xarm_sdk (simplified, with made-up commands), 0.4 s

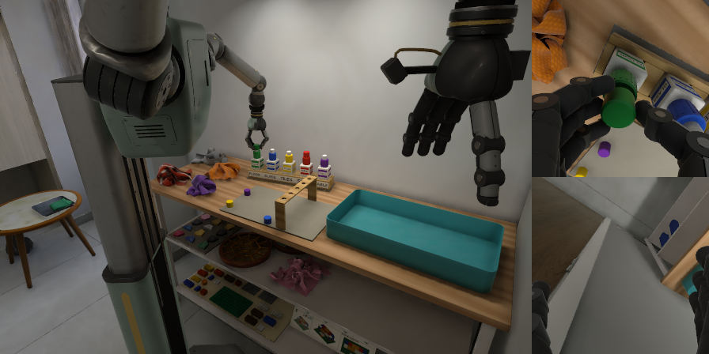R 515 -383 512, 0 0 -100, 0 100 0, 126, tips 0 -75 145, 23 74 147, 0 74 147, -23 74 147. L 220 755 169, -6 0 -100, 100 -7 -6, 25, tips 0 20 144, 23 -14 146, 0 -22 147, -23 -16 145. Base. Camera 289 -753 670, -2 91 -41, 100 0 -5
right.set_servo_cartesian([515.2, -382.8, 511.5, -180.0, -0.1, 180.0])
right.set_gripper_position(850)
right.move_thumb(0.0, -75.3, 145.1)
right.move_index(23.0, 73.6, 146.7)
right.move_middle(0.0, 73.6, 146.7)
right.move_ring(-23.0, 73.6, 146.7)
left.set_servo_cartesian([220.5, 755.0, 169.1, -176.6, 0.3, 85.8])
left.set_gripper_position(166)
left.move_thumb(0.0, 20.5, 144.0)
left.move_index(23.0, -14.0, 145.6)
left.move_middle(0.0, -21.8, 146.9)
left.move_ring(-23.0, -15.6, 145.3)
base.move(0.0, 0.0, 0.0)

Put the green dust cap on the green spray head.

right.set_servo_cartesian([515.5, -382.9, 511.4, -180.0, 0.0, 180.0])
left.set_servo_cartesian([220.3, 755.5, 162.8, -176.6, 0.3, 85.8])
left.set_gripper_position(68)
left.move_thumb(0.0, 16.4, 143.2)
left.move_index(23.0, -13.9, 145.6)
left.move_middle(0.0, -14.4, 144.9)
left.move_ring(-23.0, -16.4, 145.4)
